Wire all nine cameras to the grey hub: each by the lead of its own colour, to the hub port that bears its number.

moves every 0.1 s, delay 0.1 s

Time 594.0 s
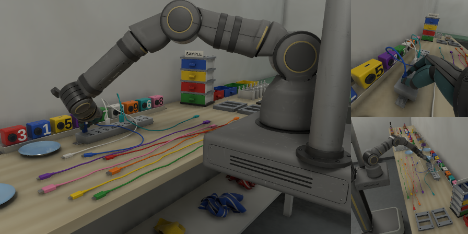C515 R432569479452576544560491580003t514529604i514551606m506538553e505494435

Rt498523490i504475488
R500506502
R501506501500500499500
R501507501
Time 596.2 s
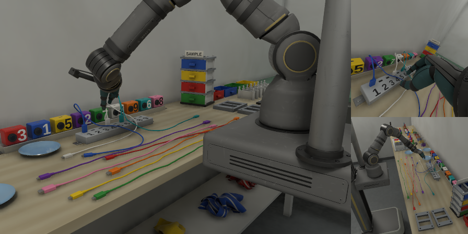C515 R454549475473589537526470592011t513522604i513557605m506536561e520467432

R569492541504478466500m500501501
R569497543504478466500
R569501544504479466500
R568505544503479466500
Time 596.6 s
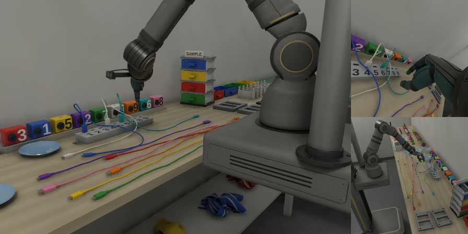C515 R475546487497593537492463592012t513522604i513557605m506537562e533456435

R567510544503480466500
R567514543503480466500
R566519542503481466500
R566522542503481466500
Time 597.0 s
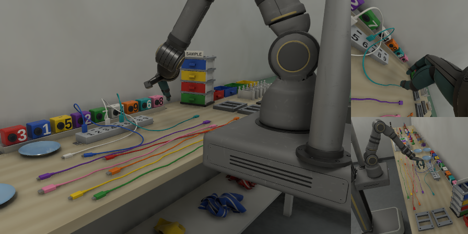C515 R497549500521588543459468586012t513522604i513557605m506537562e541452437

R565525542502482465500
R563528540502482466500
R557532536502484469500
R548536530501486474500
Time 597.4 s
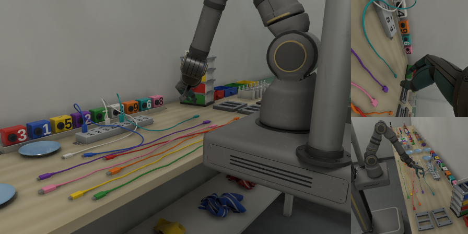C515 R517556514542575551435486574012t513523604i513557605m506537562e542453443

R535537522501490482500
R522535514500493489500
R512527508500497494500
R505519503
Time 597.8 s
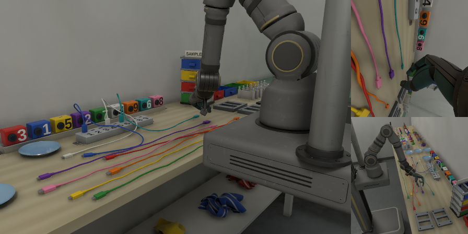C515 R528567521550565557425499567012t513523604i513557605m506537562e536460452

R502511501
hold
hold
hold
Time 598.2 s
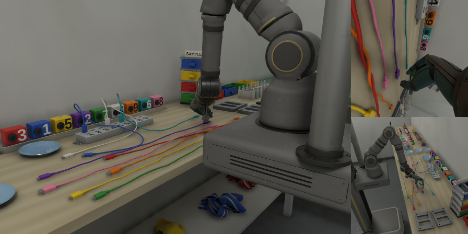C515 R529570521551564557425500566012t513523604i513557605m506537562e533463455

hold
hold
hold
hold
R500501500
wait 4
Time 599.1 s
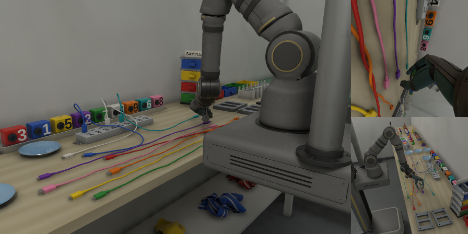C515 R529571521551564557425500566012t513523604i513557605m506537562e533464455

R499502503t500499500
R498505506
R498510509
R497514512
R498516511
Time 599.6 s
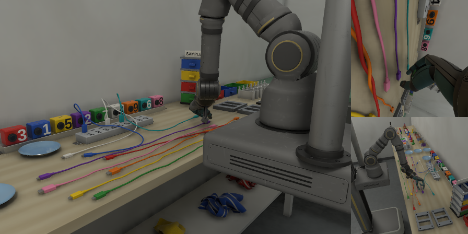C515 R529573523551564557425500566013t513522604i513557605m506537562e532465456

R499516509
R500514506
R500510503
R500506502
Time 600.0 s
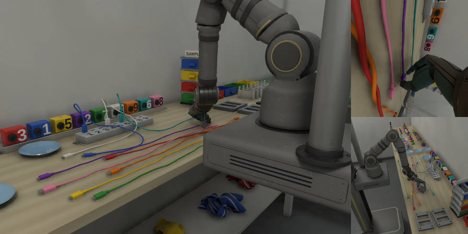C515 R528577525551564557425500566013t513522604i513557605m506537562e530470459

hold
Ri500501500
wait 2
Rt501505500i500496500
R501502501
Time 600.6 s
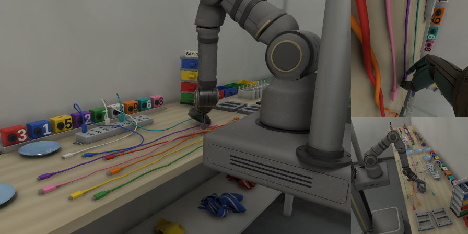C515 R528578525551564557425500566013t512521604i512556605m506537562e529471460

Rt501505500i501495500
R502501501t501505500i501494500
R502499501t501505500i501494500
R501495500t501505500i501493500
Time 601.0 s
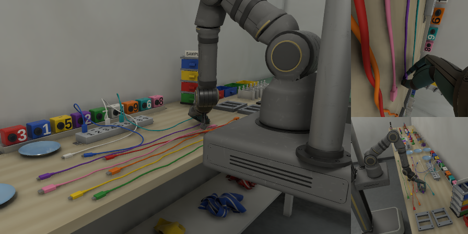C515 R528578526551564558425500566006t512527605i513554606m506537562e529471460

R498485498500502504500t501502499i501495498
R492472495500505508500t501506498i502492497m500500499
R483459489500509516500i501493497m500500497
R474451482500513522500i500495499
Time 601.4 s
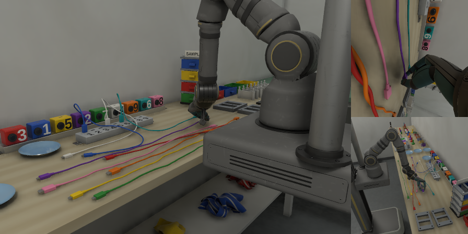C515 R527573525549566556427497568005t513527605i514551605m506537561e531468458

R465450475499516529500m500500497
R457452469499518533500t500506498m500500497
R452456466498520535500t500506498i501493498
R449459463498520536500t500505499i501494498m500500498
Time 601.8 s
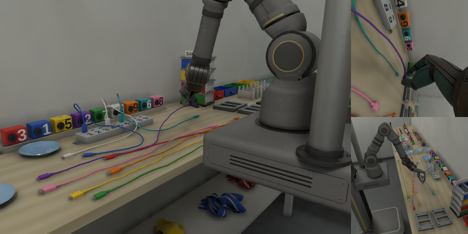C515 R516559517536580549443477579005t513527604i513552606m506537558e538457448

R448462462498520536500
R447466461497520535500
R445472460497520535500t501507498
R443479459496520534500
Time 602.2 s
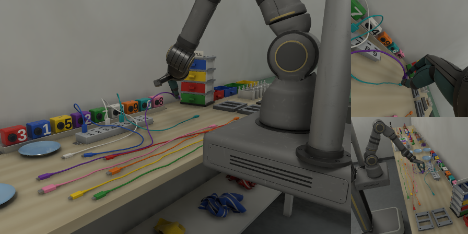C515 R499547505513590541473463589005t512527605i513551606m506537556e543452440

R442486458495520534500t501508498i501494498
R441492457495520533500t501508498i501492498m500500499
R441496457495521533500t501509497i502491497m500500498
R440500457494521532500t501510497i502490497m500500498
